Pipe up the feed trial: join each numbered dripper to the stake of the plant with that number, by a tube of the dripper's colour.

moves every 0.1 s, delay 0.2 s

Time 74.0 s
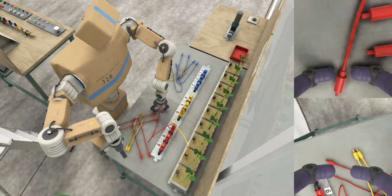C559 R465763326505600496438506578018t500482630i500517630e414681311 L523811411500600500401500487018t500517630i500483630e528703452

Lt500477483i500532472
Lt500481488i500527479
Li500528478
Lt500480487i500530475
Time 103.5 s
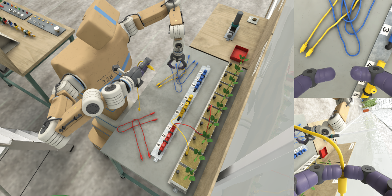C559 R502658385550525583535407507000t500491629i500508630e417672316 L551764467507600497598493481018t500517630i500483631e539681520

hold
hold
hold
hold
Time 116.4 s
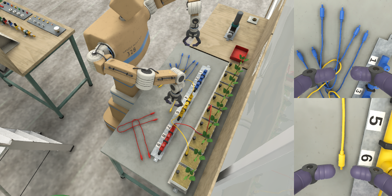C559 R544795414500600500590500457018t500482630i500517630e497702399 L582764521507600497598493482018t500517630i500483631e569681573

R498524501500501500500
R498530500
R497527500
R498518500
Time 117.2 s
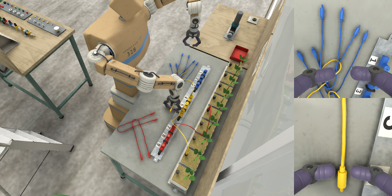C559 R544810414500600500590501456018t500482630i500517630e498712402 L582764520507600497598493482018t500517630i500483631e569681573

hold
R498499499t500504500i500496500
R497499499
Rt500504500i500496500
Rt500503500i500496500
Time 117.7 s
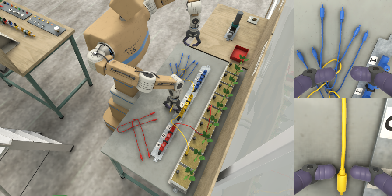C559 R544811414500600500590500456016t500483630i500516630e498713403 L582764520507600497598493482018t500517630i500483631e569681573

Rt500503500i500496500
Rt500503500i500496500
Rt500504500i500495500
Rt500501500i500498500
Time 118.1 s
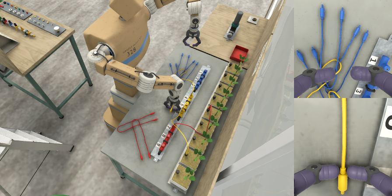C559 R544811414500600500590500456008t500487630i500512630e498713402 L582764520507600497598493482018t500517630i500483631e569681573

Rt500509494i500485491
Rt500518485i500472476
Rt500525477i500465463
Rt500525478i500466465
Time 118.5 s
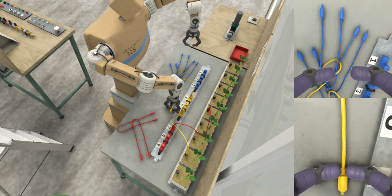C559 R544811414500600500590500456002t500490630i500509630e498713402 L582764520507600497598493482018t500517630i500483631e569681573

Rt500524479i500466466
Rt500522481i500467468
R499498499t500521483i500468471
R499495499t500520485i500470474
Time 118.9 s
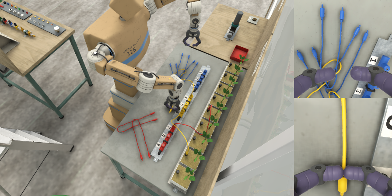C559 R544811414500600500590500456000t500493628i500508629e498713402 L582764521507600497598493482018t500517630i500483631e569681573

R499489499500501499500t500518487i500472478
R499481499500502498500t500516489i500474481
R502466495500506493500t500513491i500478485
R505453491502511487500t500511493i500481488
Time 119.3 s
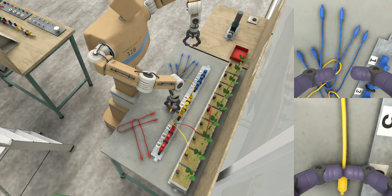C559 R544808414501600500590499456000t500493629i500508630e498712401 L582764520506600497598493482018t500517630i500483631e569681573

R510446485504516480500t500512492i500481487
R514445481507521475500t500513491i500480486e460493451 Le501500498
R517446478511524470500i500479485e453507452
R519451477513525468500t500514490i500478484e450528458
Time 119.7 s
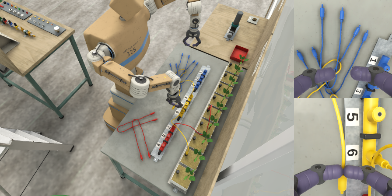C559 R549789410523597501578483440000t500492630i500508631e490703388 L582764520506600497598493482018t500517630i500483631e569681573

R522456475515526467500e451548469
R524461470516528465500t500515489i500477483e454553480
R527470468515529464500i500476482e458557491
R530478469515530462500t500516488e464569507
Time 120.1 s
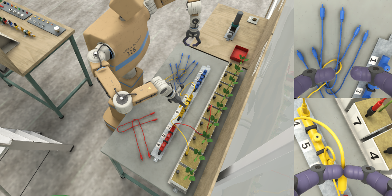C559 R559770400563578503541470414000t500492630i500508631e471712371 L582764520506600497598493482018t500517630i500483631e569681573

R529491471513527465500i500475481e473576522
R526501471510524468500e485572535
R527509471508522469500t500517487i500474479e501564547
R530515470506519468500e518549553
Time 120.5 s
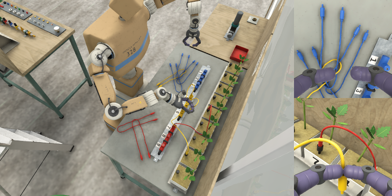C559 R572761388590541485492481402000t500492630i500508631e457736371 L582764520507600497598493482018t500517630i500483631e569680573

R531519474503514470500t500518486i500473478
R523516484500508479500
R513512493499504489500t500519485i500472476
R505506499499501495500
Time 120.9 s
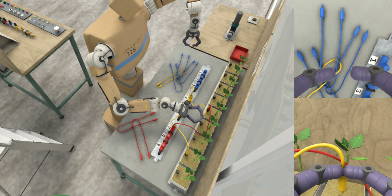C559 R585766376594505466466499406000t500492630i500508631e461756389 L582764520507600497598493482018t500517630i500483631e569681573

Ri500471475
R499500501
Rt500520484i500470474
Rt500521483i500469472
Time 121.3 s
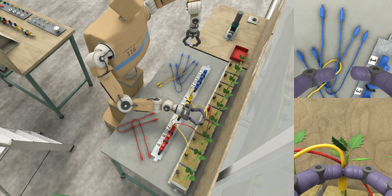C559 R587768375594499465465501406000t500492630i500508631e467758396 L582764520507600497598493482018t500517630i500483631e569681573

hold
R497501501t500521482i500468470
R496506503
R495510503t500522481i500467468
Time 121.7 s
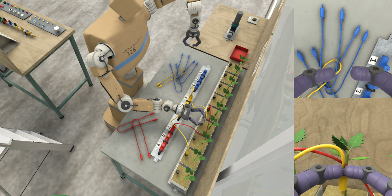C559 R588768375594499465465501406000t500492630i500509631e467758396 L582764520507600497598493482018t500517630i500483631e569681573

R496510502
R498508501
R499506500t500519485i500470474
R500503500t500516488i500474479
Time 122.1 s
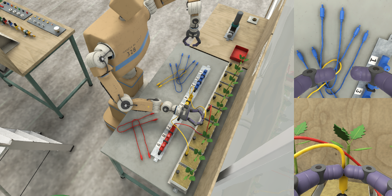C559 R587772376594499465465500406000t500492630i500509632e466759398 L582764520507600497598493482018t500517630i500483631e569681573

R501502499t500514491i500478484
R500502499
R499502500
R498504500t500515489i500476482
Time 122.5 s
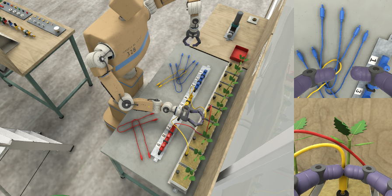C559 R587774375594499465465500406000t500492630i500509632e468759399 L582764520507600497598493482018t500517630i500483631e569681573

R497508500t500517486i500472477
R497512499t500520483i500469472
R496517499t500522481i500467468
R496520499t500524478i500464463
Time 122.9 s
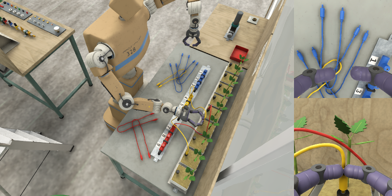C559 R587775376594498465465501406000t500492630i500509632e468759400 L582764521507600497598493482018t500517630i500483631e569681573

R496520499t500526475i500462458
R497513499
R498507499
R498502499t500526475
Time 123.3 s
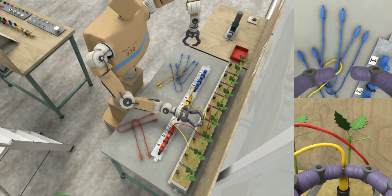C559 R587776376594496465465501406000t500493630i500509632e470759402 L582764521507600496598493482018t500517630i500483631e569681573

R498498499
R498496499
hold
hold
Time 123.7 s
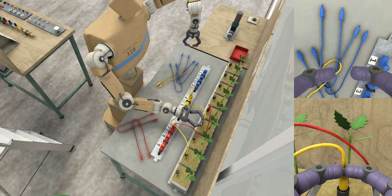C559 R587776376594499465465501406000t500493630i500509632e468760401 L582764520506600497598493482018t500517630i500483631e569681573

hold
R498497500t500521481i500467467
Rt500507492i500484486
R496497500t500493500i500504497e502497498
R490495502500500501500t500489501i500509499e494499492
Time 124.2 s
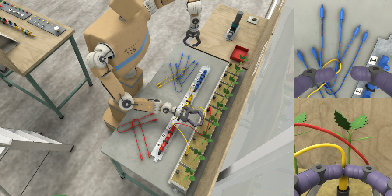C559 R587776376594499465465501406000t500493630i500509632e468760401 L582764520507600497598493482018t500517630i500483631e569681573

R482492504501499503500t500489501i500511500e483501485
R469485502502497505500t500494500i500508501e465499470
R458473498502493508500t500499499i500502500
R450464495503488511500t500501500
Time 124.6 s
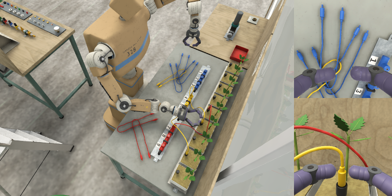C559 R583774377594502465465500406018t500482631i500516630e464760397 L582764521506600497598493482018t500517630i500483631e569680573

R447458495502485513500t500501500i500499500
R445461501498482516500
R445468507491478520500
R450481509479474521500
